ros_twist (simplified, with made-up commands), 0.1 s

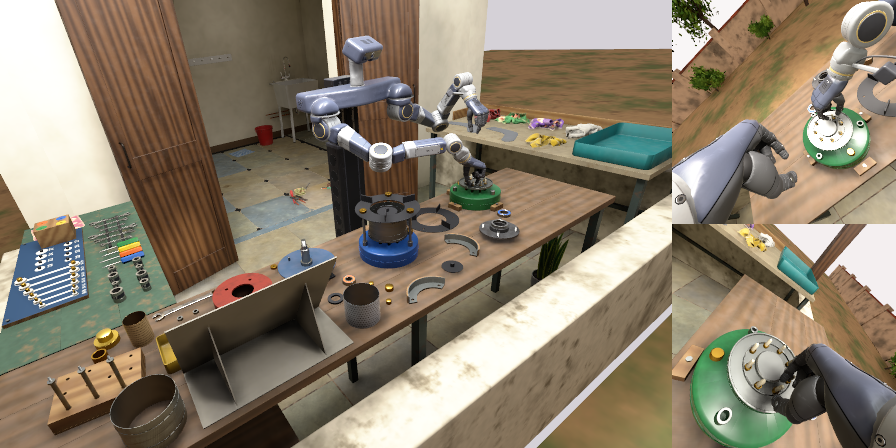R 499 269 109, 2 6 -100, 25 97 6, 10, tips 15 29 124, 15 66 125, 7 43 74, -10 41 66, -21 38 58. L 371 411 289, -1 -1 -100, -100 10 1, 10, tips 15 -29 125, 15 -64 125, 7 -43 74, -10 -40 66, -21 -39 60. Base. Camera 1523 -1030 782, -77 44 -47, 53 84 -9

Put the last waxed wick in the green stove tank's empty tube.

right_twist: {linear: {x: -0.002, y: -0.008, z: 0.015}, angular: {x: 0.00, y: 0.00, z: 0.00}}
right_gripper: {position: 0.011}
right_thumb: {thumb_x: 0.000, thumb_y: 0.000, thumb_z: 0.000}
right_index: {index_x: 0.000, index_y: 0.000, index_z: 0.000}
right_middle: {middle_x: 0.000, middle_y: 0.000, middle_z: 0.000}
right_ring: {ring_x: 0.000, ring_y: 0.000, ring_z: 0.000}
right_little: {little_x: -0.003, little_y: 0.012, little_z: 0.012}
left_twist: {linear: {x: 0.000, y: 0.000, z: 0.000}, angular: {x: 0.00, y: 0.00, z: 0.00}}
left_gripper: {position: 0.010}
left_thumb: {thumb_x: 0.000, thumb_y: 0.000, thumb_z: 0.000}
left_index: {index_x: 0.000, index_y: 0.000, index_z: 0.000}
left_middle: {middle_x: 0.000, middle_y: 0.000, middle_z: 0.000}
left_ring: {ring_x: 0.000, ring_y: 0.000, ring_z: 0.000}
left_little: {little_x: 0.000, little_y: 0.000, little_z: 0.000}
cmd_vel: {linear: {x: 0.000, y: 0.000}, angular: {z: 0.00}}
